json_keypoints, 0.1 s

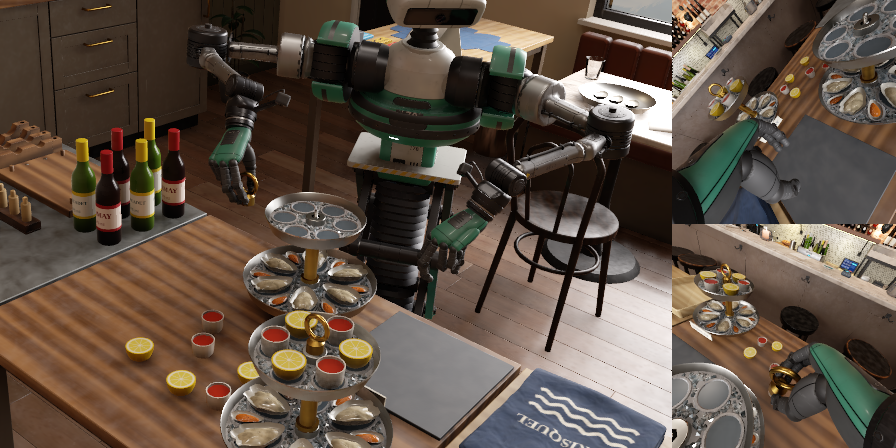R 501 -272 287, 9 33 -94, 97 -26 0, 22, tips 15 27 124, 23 64 126, 6 63 126, -10 42 56, -22 42 51. L 542 143 220, -1 0 -100, -65 76 1, 50, tips 15 -14 125, 24 -79 125, 6 -79 125, -10 -40 66, -21 -39 60. Base. Camera 2010 170 1061, -87 -15 -46, -21 97 9
{"right": {"points": [490.2, -311.5, 399.4, 480.9, -267.0, 286.4, 521.0, -277.7, 286.6], "thumb": [15.2, 26.8, 124.4], "index": [23.5, 64.1, 125.7], "middle": [6.0, 62.6, 125.6], "ring": [-9.8, 42.4, 55.9], "little": [-21.8, 42.0, 50.9]}, "left": {"points": [543.0, 142.8, 340.1, 519.2, 170.1, 220.5, 564.9, 116.8, 219.8], "thumb": [14.7, -13.9, 124.6], "index": [23.7, -79.5, 125.3], "middle": [6.3, -78.9, 124.9], "ring": [-9.8, -40.3, 65.8], "little": [-21.2, -39.1, 59.7]}, "base": [0.0, 0.0, 0.000]}

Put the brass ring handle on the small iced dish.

{"right": {"points": [467.4, -266.1, 400.6, 463.6, -223.0, 287.9, 489.7, -229.2, 287.8], "thumb": [16.7, 41.4, 121.1], "index": [22.3, 55.8, 123.5], "middle": [6.0, 56.5, 122.9], "ring": [-9.9, 42.6, 55.6], "little": [-21.4, 41.8, 51.1]}, "left": {"points": [542.7, 143.0, 339.7, 518.7, 170.5, 220.0, 564.7, 116.7, 219.4], "thumb": [14.8, -13.5, 124.1], "index": [23.6, -78.8, 125.6], "middle": [6.2, -79.0, 124.8], "ring": [-9.8, -39.6, 65.2], "little": [-20.9, -39.1, 59.7]}, "base": [0.1, -0.1, 0.000]}
